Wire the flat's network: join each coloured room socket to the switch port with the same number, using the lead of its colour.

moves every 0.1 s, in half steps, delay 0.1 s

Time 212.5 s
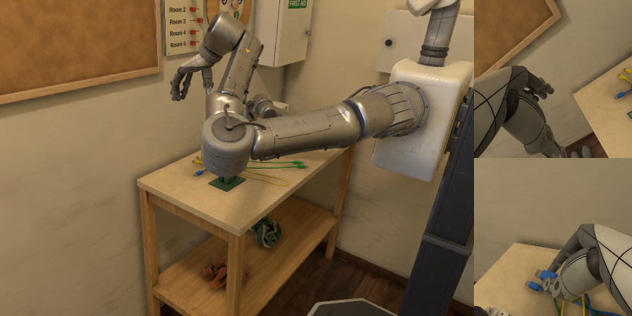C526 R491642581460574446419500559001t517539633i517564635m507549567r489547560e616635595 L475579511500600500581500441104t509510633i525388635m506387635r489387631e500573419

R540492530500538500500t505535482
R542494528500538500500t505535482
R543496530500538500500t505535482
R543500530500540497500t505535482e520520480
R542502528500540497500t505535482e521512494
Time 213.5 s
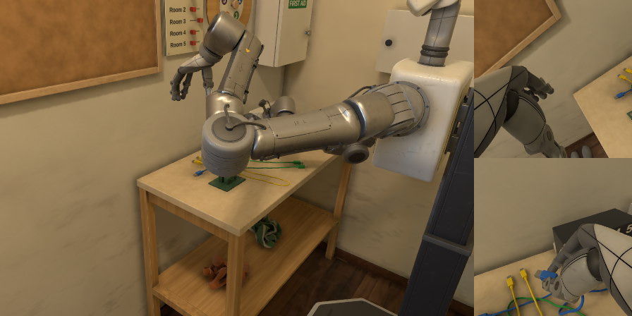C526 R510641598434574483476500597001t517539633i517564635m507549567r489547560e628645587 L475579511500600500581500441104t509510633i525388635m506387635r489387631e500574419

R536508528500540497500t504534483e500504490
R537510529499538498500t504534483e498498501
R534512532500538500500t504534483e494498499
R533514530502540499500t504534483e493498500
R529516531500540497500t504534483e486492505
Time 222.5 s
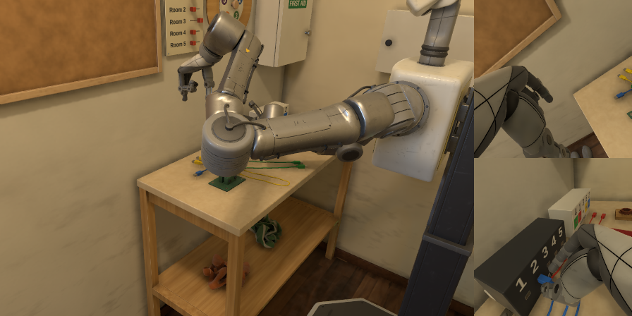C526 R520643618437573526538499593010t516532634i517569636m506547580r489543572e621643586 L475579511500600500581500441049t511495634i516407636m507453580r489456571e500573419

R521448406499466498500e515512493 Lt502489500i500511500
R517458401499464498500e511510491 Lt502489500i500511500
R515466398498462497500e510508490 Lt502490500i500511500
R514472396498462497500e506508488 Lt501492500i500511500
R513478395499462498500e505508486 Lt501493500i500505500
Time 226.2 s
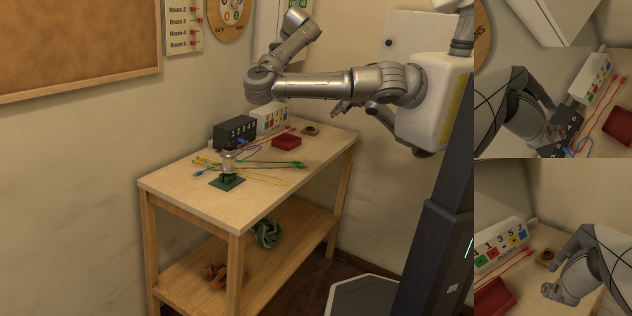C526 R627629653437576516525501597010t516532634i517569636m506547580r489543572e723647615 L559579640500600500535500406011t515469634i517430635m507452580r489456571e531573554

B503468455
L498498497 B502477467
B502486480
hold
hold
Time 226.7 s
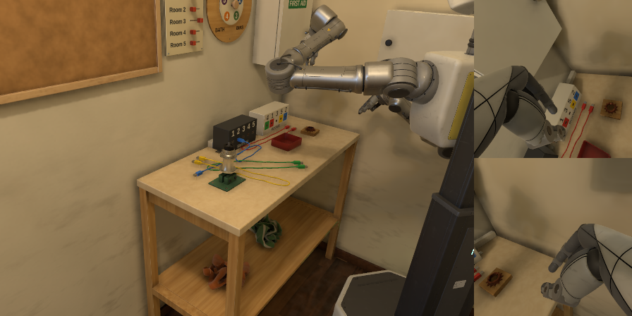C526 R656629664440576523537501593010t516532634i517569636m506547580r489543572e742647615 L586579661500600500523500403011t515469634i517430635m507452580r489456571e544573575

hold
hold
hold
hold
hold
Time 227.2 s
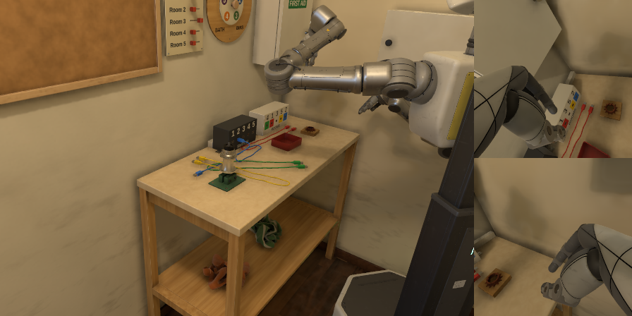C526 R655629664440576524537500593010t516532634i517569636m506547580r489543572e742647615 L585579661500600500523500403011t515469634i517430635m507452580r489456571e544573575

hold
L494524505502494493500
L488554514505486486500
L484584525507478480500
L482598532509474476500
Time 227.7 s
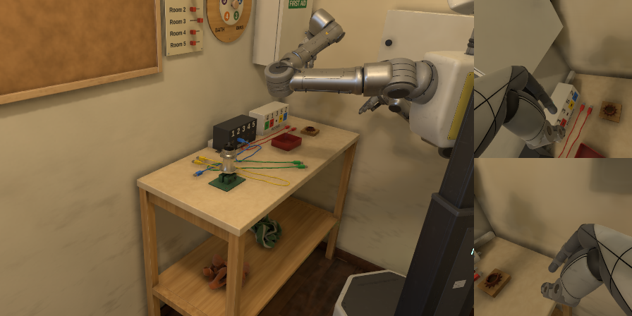C526 R655629664440576524537500593010t516532634i517569636m506547580r489543572e741647615 L583586663507600502529500404011t515469634i517430635m507452580r489456571e544581572

L484606535511472474500
L485608537513472475500
L489606539515472476500
L490606540516470475500
L493606543517470477500
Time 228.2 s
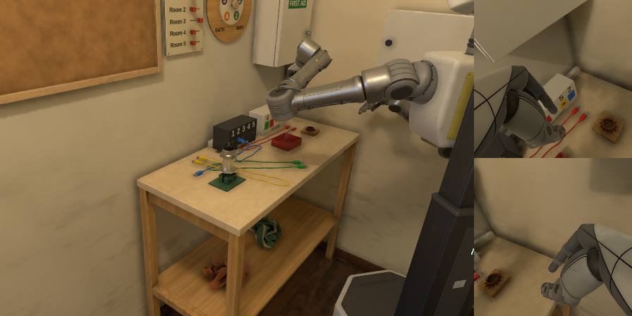C526 R655629664440577524537500593010t516532634i517569636m506547580r489543572e742647615 L580613673527595516551500414012t515469634i517430635m507452580r489456571e550603566

L493606543519472478500
L496606544519472478500
L499608541520472480500
L502608539521474481500
L506606534521476484500
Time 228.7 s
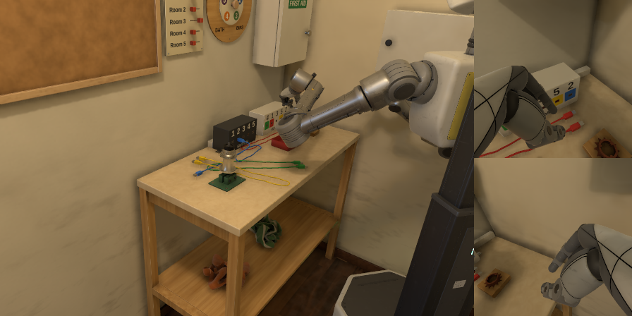C526 R655629664440577524537500593010t516532634i517569636m506547580r489543572e741647615 L578640685539584537570499429012t515469634i517430635m507452580r489456571e564627564

L507592525516480488500e566568495
L508572517512486493500e552548495
L506538508508492497500
hold
L502498499
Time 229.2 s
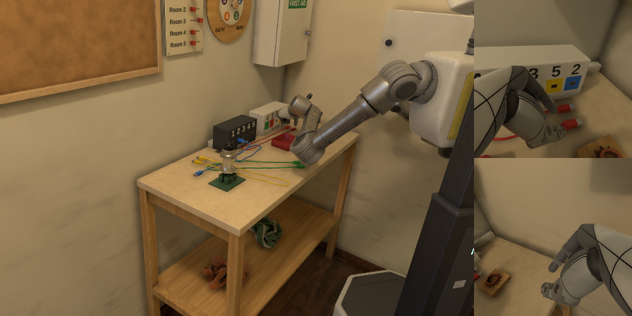C526 R655629664440577524537500593010t516532634i517569636m506547580r489543572e741647615 L579658691540577550578500438012t515469634i517430635m507452580r489456571e575637562

L502498499
L504500502
L511510517500502500500
L516524533501504502500
L518534537501504502500
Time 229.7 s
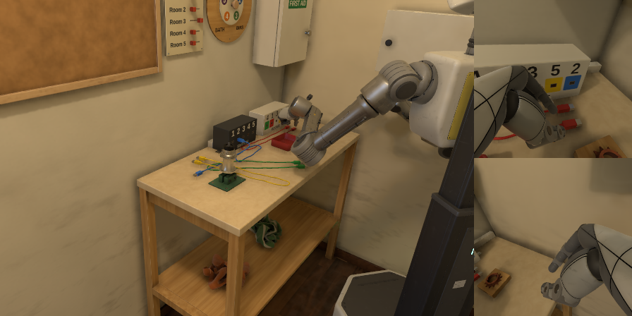C526 R655629664440577524537500593010t516532634i517569636m506547580r489543572e741647615 L580660693541577550578500437012t515469634i517430635m507452580r489456571e577638565

L515538529501504502500
L509532516
L504522505
L504512499500500500500
hold
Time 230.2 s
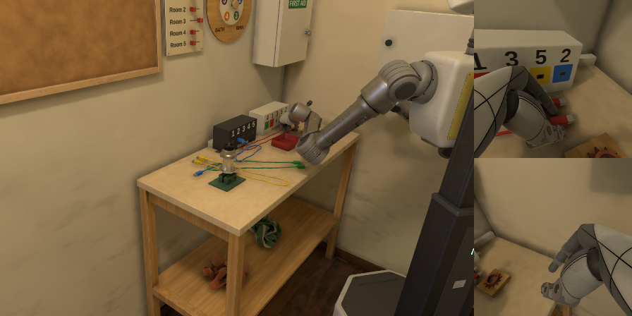C526 R655629664440577524537500593010t516532634i517569636m506547580r489543572e741647615 L582668699541576550576501435012t515469634i517430635m507452580r489456571e580639568

hold
hold
L502500499t500498500i500502500
L502498499t500494499i500504499
Lt502481495i503516495m500501497r500500498
Lt503468487i505529487r500500497
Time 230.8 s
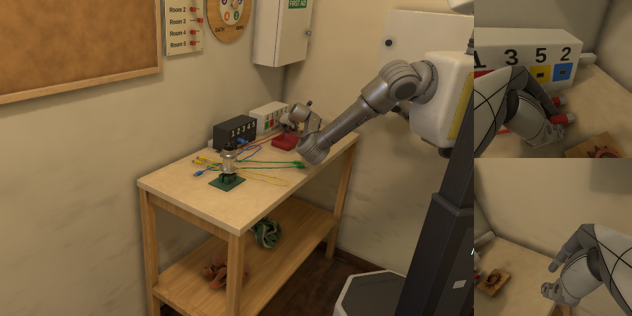C526 R655629664440577524537500593010t516532634i517569636m506547580r489543572e741647615 L582668699541577549576500435003t516463633i517435634m507453580r489456571e580639569

Lt504468485i506530485m500500496r500500497
Lt502476490i503523490m500500497r500500497
Lt502476490i503524489m500500497r500500497
Lt502476489i505525489m500500497r500500497
Lt502476489m500500497r500500497
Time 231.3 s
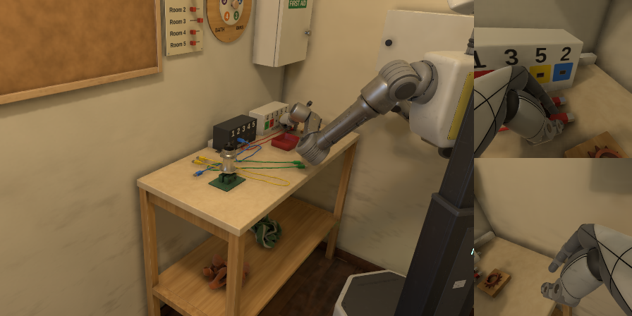C526 R655629664440576524537500593010t516532634i517569636m506547580r489543572e741647615 L582668699541577549576500435000t517460633i520436634m507453574r489456566e580639568

Lt502476490m500500497r500499497
Lt502476490m500500497r500499497
Lt502476489m500500497r500499497
Lt502476490i504524490m500500497r500499498
Lt502476490m500499498
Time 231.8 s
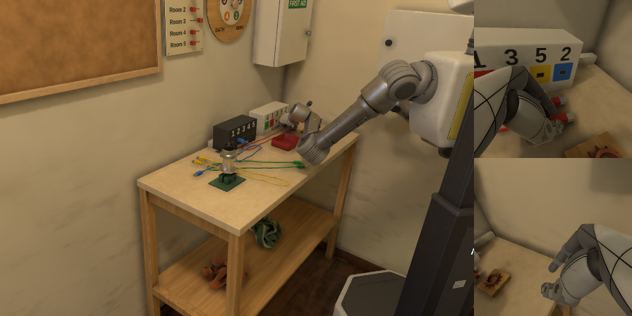C526 R655629664440576524537500593010t516532634i517569636m506547580r489543572e741647615 L582668699541577549576500435000t517461633i519436634m507453570r489455561e580639568

L503496500t502476490i503524489m500499498r500498499
Lt503472487i496526486m500499499
Lt504469485i496529484
L502498499t504470486i503529485
Lt504472487i504527487
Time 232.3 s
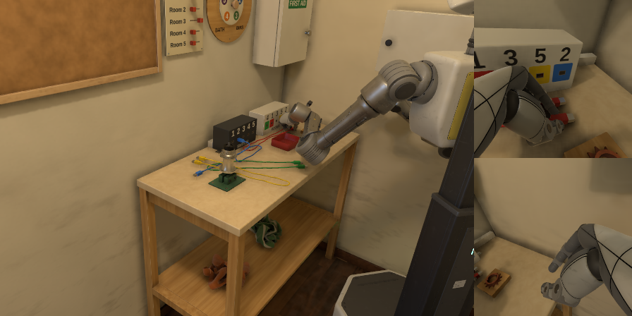C526 R655629664440576524537500593010t516532634i517569636m506547580r489543572e741647615 L583668699541577549576500436001t517461633i518437634m507452568r489453560e581639569

L500482497500498500500t505467484i505531484
L501454494500494500500t505466483i505532483
L496424485500486500500t505466482i505532482e488492501
L491404474500478500500t505466483e487492500
L481400459500470500500t505466483i506532483e491496494
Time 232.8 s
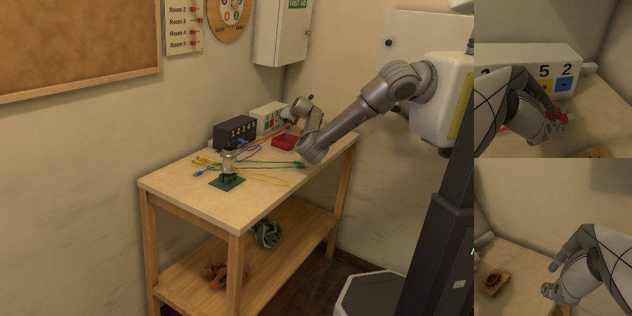C526 R655629664440577524537500593010t516532634i517569636m506547580r489543572e741647615 L581655696537577553582500443000t517461633i518436634m507452568r489453560e579638568

L472406443500466500500t505466483
L464424430500462500500t505467483
L458440422500460500500t505467483i506531483
L456456416500458500500t505466482i506532482
L453466412498458501500t506466482i507533482e504510469
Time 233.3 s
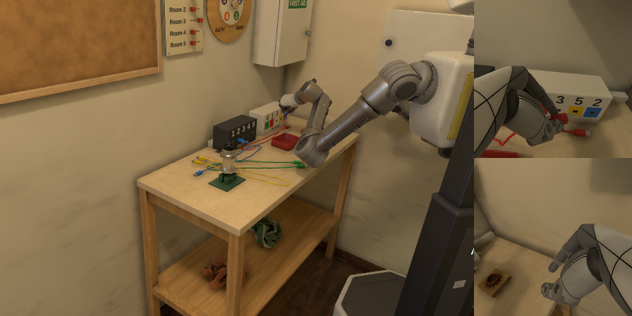C526 R655629664440576523537500593010t516532634i517569636m506547580r489543572e741647615 L570637679518576563596500473000t517461633i518436634m507452568r489453560e579640562

L452478411498458501500t505466483e503510465
L448486409498458501500t505466483e505512464
L448494406500458500500t505466482e509516463
L447498405500458500500t505466482e508514461
L445502406498458501500t505466482
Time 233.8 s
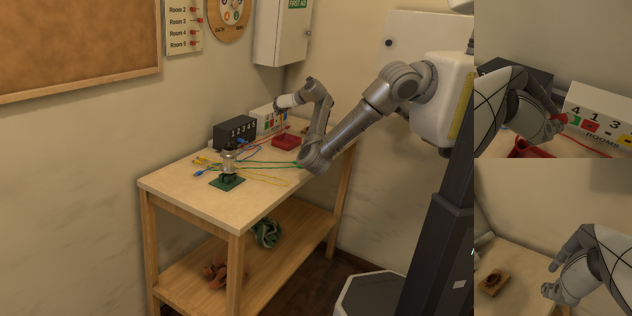C526 R655629664440577524537500593010t516532634i517569636m506547580r489543572e741647615 L556634656494576565600500509000t517461633i517436634m507452568r489453560e580644552

L444506407497458500500t505466482
L445510409498458501500t505466483
L445514411498458501500t505466483e508508464
L442518414498458501500t505466483e506506468
L440520418500458500500t505466483e507506472
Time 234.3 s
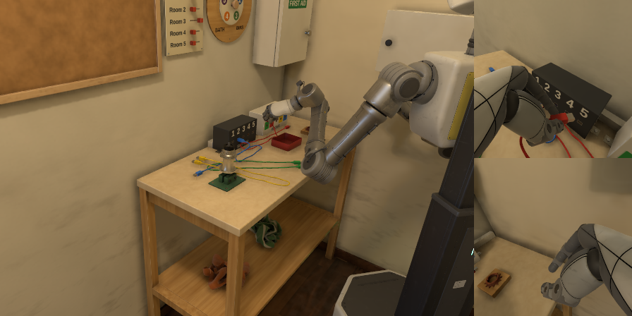C526 R655629664440576524537500593010t516532634i517569636m506547580r489543572e741647615 L540637633472576559590500543000t517461633i517436634m507452568r489453560e583646542

L439528423500458500500t505466483e511506479
L438536429498458501500t505466483e511506484
L437548440497458500500t505466483e511506494
L433562455498458501500t505466483e509506506
L439568473498464501500t505466483e508504517
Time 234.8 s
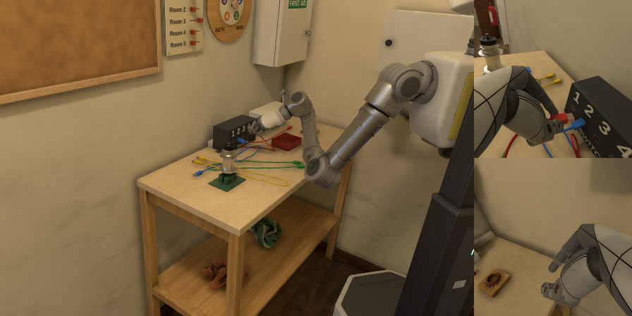C526 R655629664440576524537500593010t516532634i517569636m506547580r489543572e741647615 L523647617454576545569499572000t517461633i517436634m507452568r489453560e585648538

L454564492498474501500t505466483e507504522
L471546502500484500500t505466483e504502522
L490522503t505466483
Lt505466483
Lt505466483
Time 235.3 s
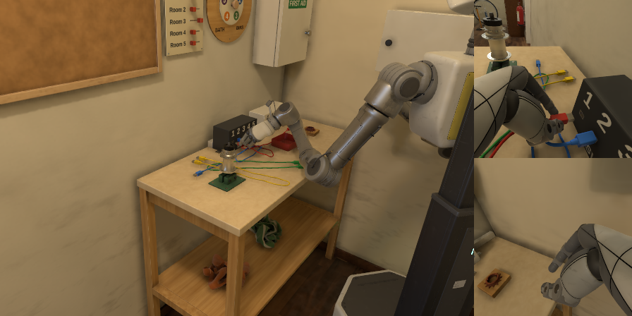C526 R655629664440577524537500593010t516532634i517569636m506547580r489543572e741647615 L516658616448576538559500581000t517461633i517436634m507452568r489453560e586649541

Lt505466483
L495496504500498500500t505466483
L486496511499492498500t505466483
L483496513498492497500t505466483
L486496511t505466483
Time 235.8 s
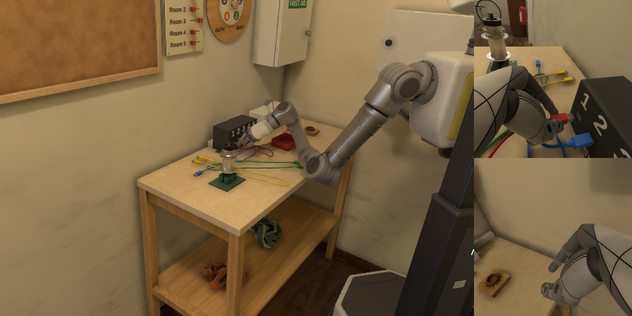C526 R655629664440577524537500593010t516532634i517569636m506547580r489543572e741647615 L513658618448577536556500583000t517461633i517436634m507452568r489453560e585648545

L491498504t505466483
L494496505t505466483
R503498498 L495496504t505466483
Lt505466483
Lt505466483
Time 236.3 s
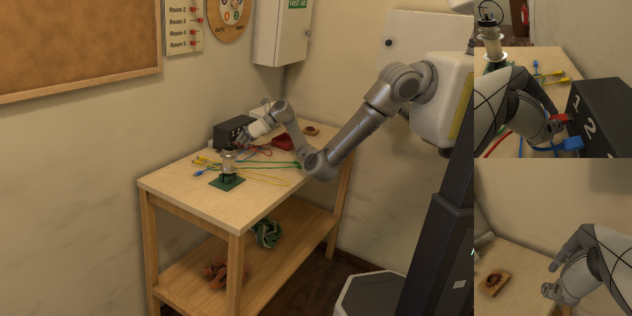C526 R655629664440576524537500593010t516532634i517569636m506547580r489543572e742647615 L511657619448578535556500583000t517461633i517436634m507452568r489453560e584647547

Lt505466483
Lt505466483
L498500501t504466483
L495502504t504466483
L490502507t504466483
L489500509t504466483
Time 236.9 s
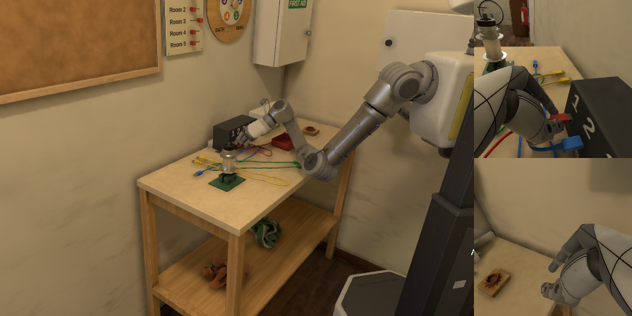C526 R655629664440576524537500593010t516532634i517569636m506547580r489543572e741647615 L511658620448578535556500583000t517461633i517437634m507452568r489453560e584647548

L489500509t504466483
L486500511t504466483
L483500513t504466483
L481502515t504465482
L484502512t504465482
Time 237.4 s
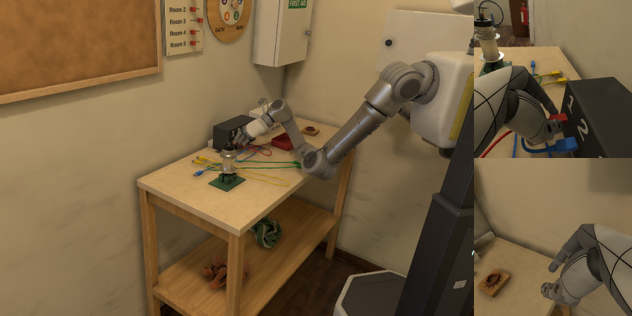C526 R655629664440576524537500593010t516532634i517569636m506547580r489543572e741647615 L509658621448578535556500583000t517461633i517437634m507452568r489453560e583646549

L484500509501500502500t504465482
Lt504466482
Lt504465482
Lt504465482
L491500504t503472487i505527487
L500498500500500500500t502479492i504519492m500499499
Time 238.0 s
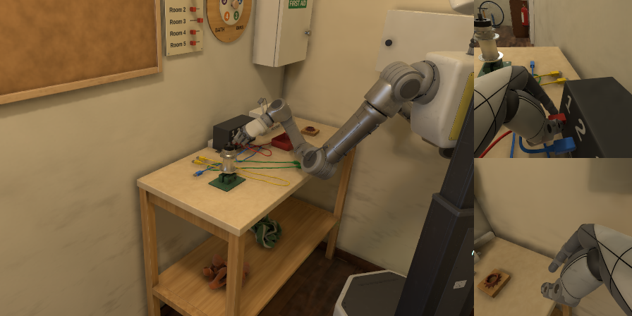C526 R655629664440576524537500593010t516532634i517569636m506547580r489543572e741647615 L509658621448578535556500583001t517461633i517436634m507452568r489453560e583646550

L505496496t501484494i503515494
L505496496t501487496i501512496
L505496496t501490497i500510497
L506496495t501491497i501508497
L506498495t500495499i501504499
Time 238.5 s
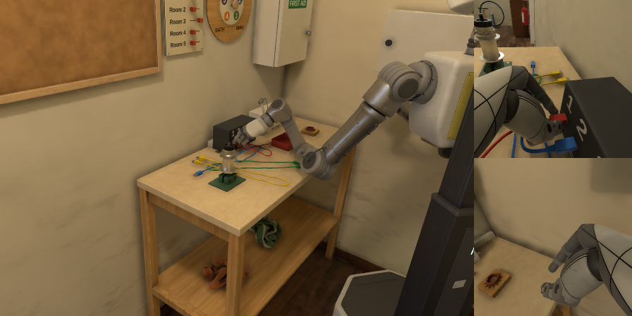C526 R655629664440577524537500593010t516532634i517569636m506547580r489543572e741647615 L509658621448578535556500583003t517462633i517435634m507451567r489453560e583646549

L506498495t500499500i501500500
Lt500500499
Li500499500
Lt500500499
Lt500501500
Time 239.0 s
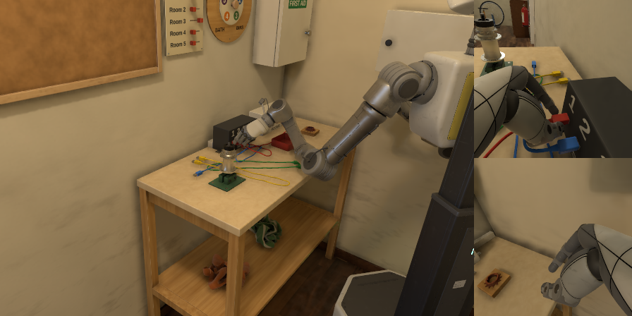C526 R655629664440577524537500593010t516532634i517569636m506547580r489543572e742647615 L510658620448578535556500583006t516464633i518434635m507451567r489453560e584647549

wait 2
L521480494500508500500i500499500e495498484
L542464496501518502500
L561458511501528502500
L572466531501534502500t499503500i499498500m500501505r500502504
L577476552501538502500t499504501m500501506r500503507e507504492
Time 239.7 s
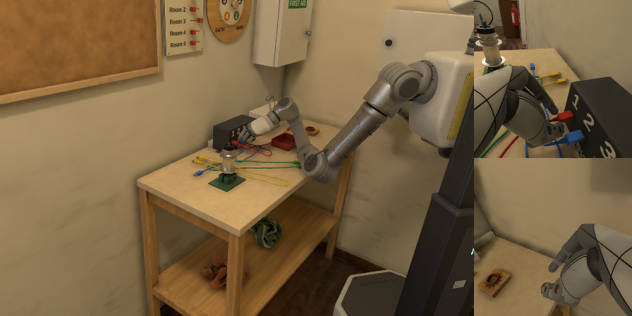C526 R655629664440576524537500593010t516532634i517569636m506547580r489543572e742647615 L519651622453577542567500574006t516464633i518433635m507451567r489453560e585648543

L577488564501540502500m500501506r500503507e504502499
L575494571501540502500i499499501m500503505r500501506e504502509
L574498577502538499500m499502505r500500504e506502518
L574502580503538500500t500501500m499501504r500500503e505502524
L570504582503538500500e504500525
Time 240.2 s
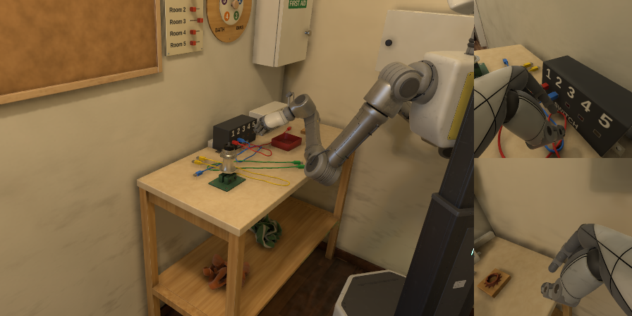C526 R655629664440576524537500593010t516532634i517569636m506547580r489543572e742647615 L538649640469577556588501548010t515469634i516430636m507454576r489456570e586648546

L568506582503536500500m500500502e502500529
L566506583502536499500m500499502r500500501e502496532
L566510583502536499500e502496532
L566510583503538500500m500499502e500494533
L566512583503538500500e498494534
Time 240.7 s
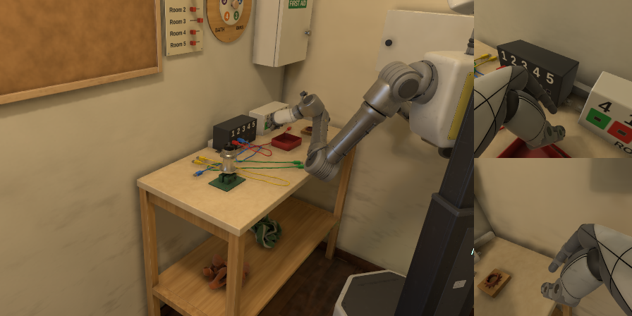C526 R655629664440576524537500593010t516532634i517569636m506547580r489543572e742647615 L556652662488576564598501518011t515469634i516430636m507453579r489456571e587648554

L564512584504538499500e498490537
L562514584503538498500e495488536
L557518577502538499500e494488535
L542518561503534500500e491488524
L526516541503526500500e491490514
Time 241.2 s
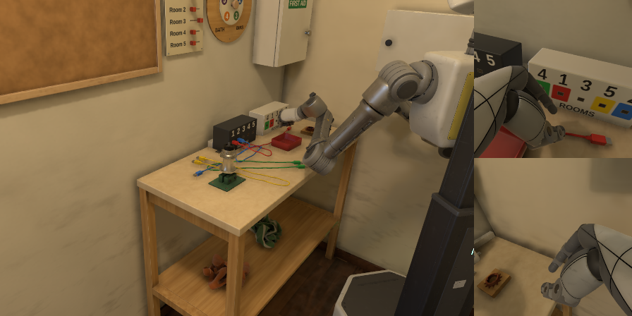C526 R655629664440577524537500593010t516532634i517569636m506547580r489543572e741647615 L572657683509575565599500486011t515469634i516430636m507453580r489456572e586645562

L512508519502514499500e492494506
L504502505
hold
hold
L506504518
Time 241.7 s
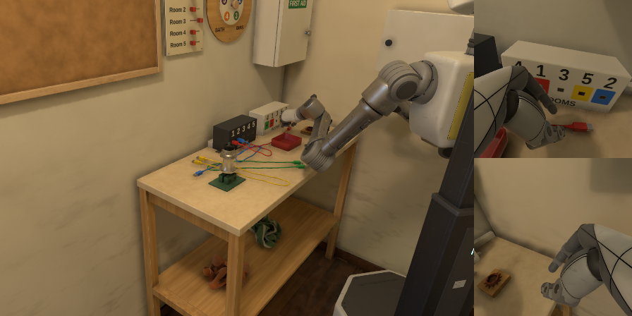C526 R655629664440577524537500593010t516532634i517569636m506547580r489543572e741647615 L575658687515575565597500477011t515469634i516430636m507453580r489456572e585644563

L511512537
L515520549
L514526547503500500500
L511528537
L508528524
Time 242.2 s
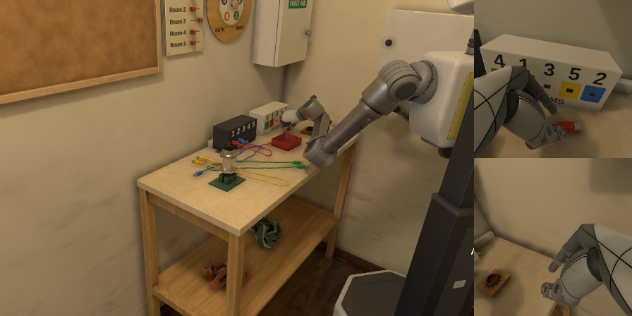C526 R655629664440577524537500593010t516532634i517569636m506547580r489543572e741647615 L577664697515574565597500477011t515469634i516430636m507453580r489456572e590644571

L504522512500500500500e505496514
L504518505
hold
hold
hold
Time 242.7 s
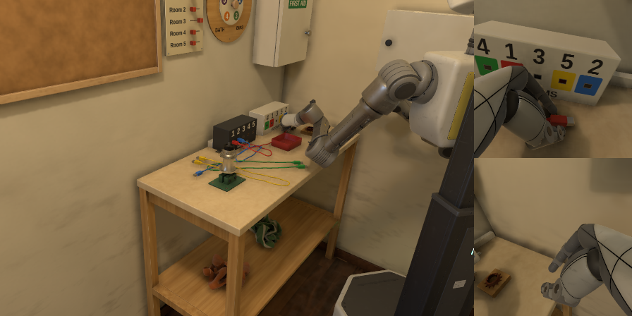C526 R655629664440576524537500593010t516532634i517569636m506547580r489543572e741647615 L578668699516574565597500477011t515469634i516430636m507453580r489456572e591644573

Lt500499501i500503500
Lt500496501i500505500
Lt501496500i501506499
Lt500498499i500503499
L500498500t501492498i501508498m500500499r500500499
Lt501487496i502513496m500500496r500500497
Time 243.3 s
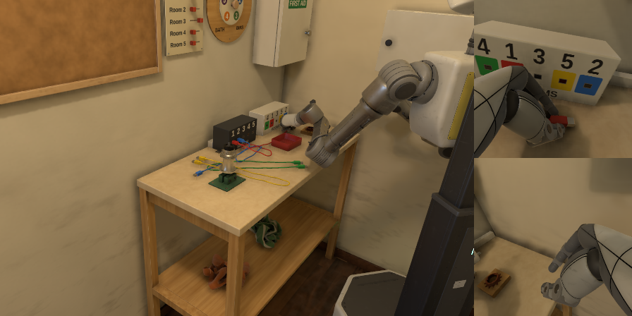C526 R655629664440576524537500593010t516532634i517569636m506547580r489543572e742647615 L578668699516574565597500477005t516466634i517436635m507453580r489456571e591644573

Lt501486496i502513496
Lt501487496m500500496r500500497
L503496498t501489497i502510497m500500497r500500497
Lt501490497i502509497m500500497r500500497
Lt500491497i501508497m500500497r500500497
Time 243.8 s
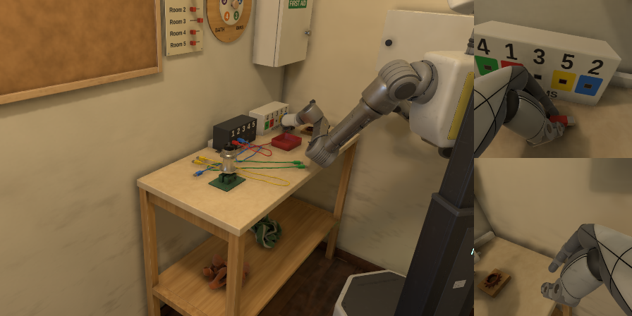C526 R655629664440576524537500593010t516532634i517569636m506547580r489543572e742647615 L578668699516574565597500477003t516464634i518437635m507453574r489456566e591644573

Lt501492498m500500497r500500497
L503492498t501491497m500500497r500499497
L507470492500492500500t501486496i502513496m500500497r500499497
L512444486500484500500t501485495i502514495m500500497
L515430476500472500500t502483494i503516494m500499497r500499498
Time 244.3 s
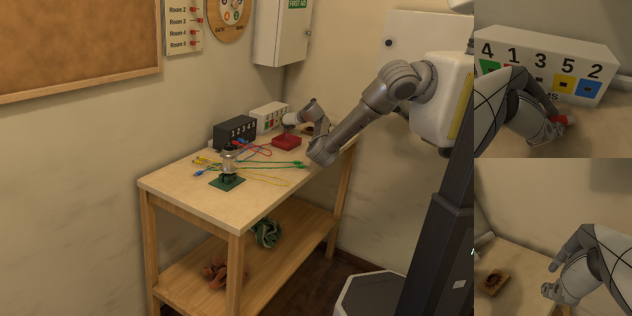C526 R655629664440577524537500593010t516532634i517569636m506547580r489543572e742647615 L578663698512574566598500482002t516464634i517438635m507453570r489455562e592644573

L513432470500464500500t502480493i504519492e531504527
L508448468500460500500t502478492i504521491r500499499e535504529
L506464468500458500500t502475490i503524489r500499499e537504529
L503480468500458500500t503472489i503527487
L500488467498458501500t504467485i504532483
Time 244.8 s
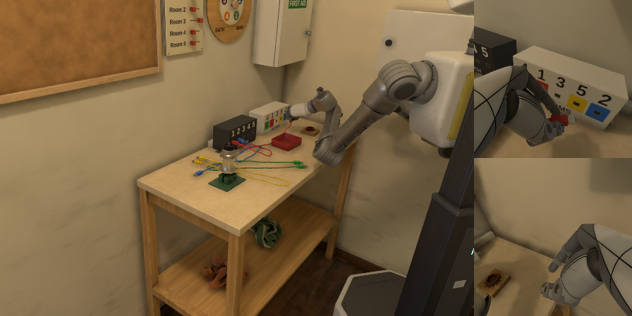C526 R655629664440577524537500593010t516532634i517569636m506547580r489543572e741647615 L579652690491574567599499515002t516463633i521438635m507452568r489454560e601646579

L497496467498458501500t505463482i504536479
L497502467500456500500t505462481
L494506469500456500500t505462481
L491506472498456501500t505463482i507535480
L487508477498458501500t505465483i507534481e523488533
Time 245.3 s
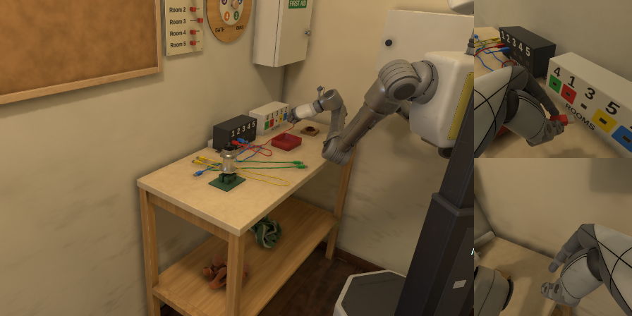C526 R655629664440576524537500593010t516532634i517569636m506547580r489543572e741647615 L576653682467574558587499550001t516463634i518438635m507452568r489454560e611646585

L484508482500458500500t504466484i506533482e518482537
L474510489500458500500t504469486i506530485
L468512497500460500500t503477491i504522490m500499499r499499499
L462514509498466501500t502484495i502516494
L461512518500474500500t502484495
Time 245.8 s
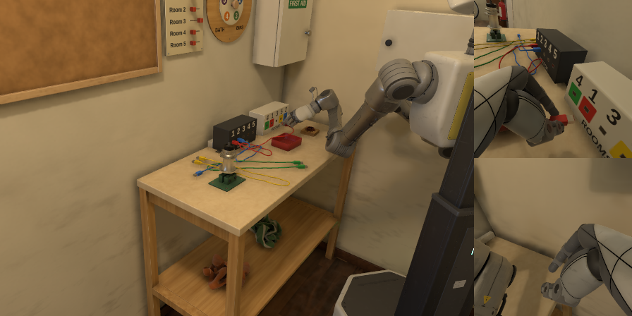C526 R655629664440576524537500593010t516532634i517569636m506547580r489543572e741647615 L568656680449574544565500576002t516463634i517438635m507451567r489453559e614641595

L474506515500486500500t502480493i503519492
L491500504t503477492i504522491r500501501
Lt503478492i504521491
Lt502483495i503516494
Lt502484495
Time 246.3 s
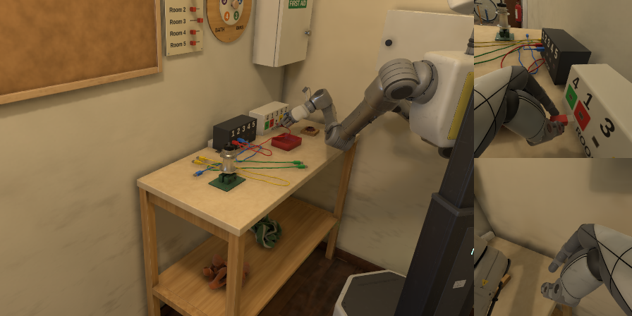C526 R655629664440576524537500593010t516532634i517569636m506547580r489543572e741647615 L565657682446574540560500580003t516463634i518438635m507451567r488454560e614638599

Lt502484495m500500501
L500498500500498500500t502484494i502515494
L497498500498492497500
L492498503494484492500
L489498509494480492500t502483494i502516494
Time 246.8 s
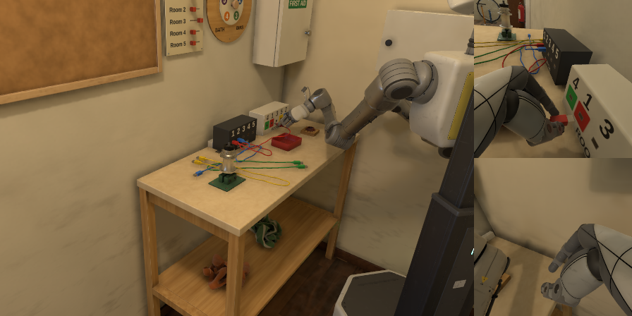C526 R655629664440576524537500593010t516532634i517569636m506547580r489543572e741647615 L563658682446576536555500583003t516464634i517438635m507451568r488454560e615635602

L487496513495484494500t503480493i503519492
L489496509498490497500t502481494i503517493
L491496504499496498500t502481494
L494498502t502481494
L494496505
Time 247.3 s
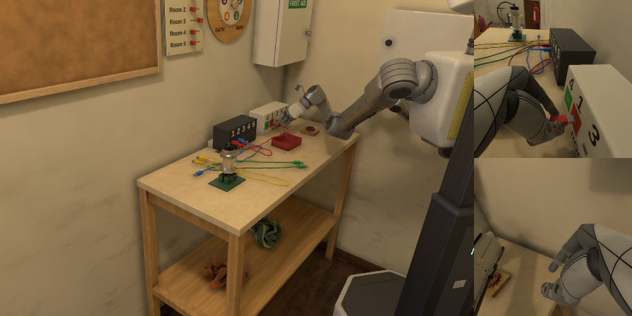C526 R655629664440576524537500593010t516532634i517569636m506547580r489543572e741647615 L560658685446579529548501588003t516463634i517438635m507451568r488454560e615629609

hold
Lt502482494i503517494
L499498498t503478492i504521492
Lt503475490i504524489
Lt504471488i505529486
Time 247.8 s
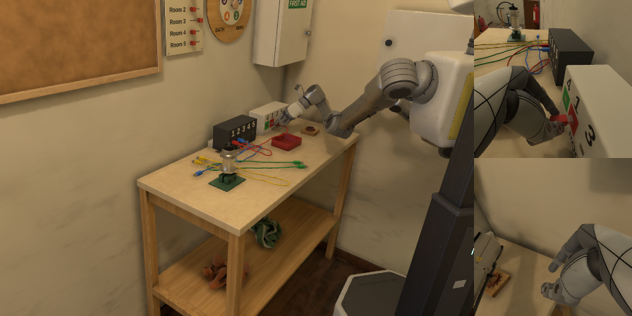C526 R655629664440576524537500593010t516532634i517569636m506547580r489543572e741647615 L560658685446579529548501588002t516462634i520438636m507451568r488454560e615629609

L494500502t504469486i503532483
L492500506t505467484i504534481
L488500507t505467485i506532483
L488500507t505468486i506531484
L485498507t504470487i506530485
